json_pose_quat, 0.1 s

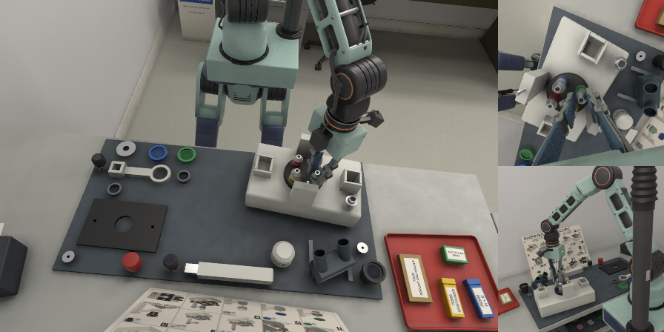R 435 216 143, -1 0 -100, 81 59 -1, 23. Base. Camera 862 56 767, -56 -1 -83, -9 99 5
{"arm": {"position": [0.435, 0.216, 0.143], "rotation": [0.004, -0.453, -0.892, 0.001], "gripper": 0.023}, "base": [0.000, 0.000, 0.000]}

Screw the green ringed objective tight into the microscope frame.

{"arm": {"position": [0.435, 0.217, 0.143], "rotation": [0.004, -0.653, -0.758, 0.000], "gripper": 0.018}}
